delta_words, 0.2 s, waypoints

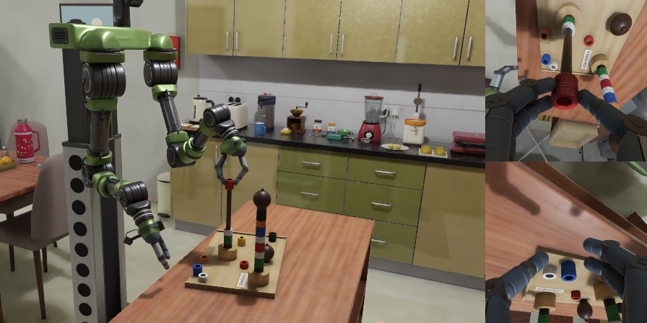R -227 671 1282, 38 92 11, -29 0 96, 38, tips 0 -28 145, 12 27 147, -12 27 146. L -28 447 1444, -7 92 -38, 98 0 -17, 23, tips 0 20 145, 12 -20 146, -12 -20 147. Camera 1547, 1 25 97, 100 -3 0

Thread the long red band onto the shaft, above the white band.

R right 0 close 1t500500501i500499500m500500500 L down 90 ccw 1 close 14t500494498i500506498m500505499
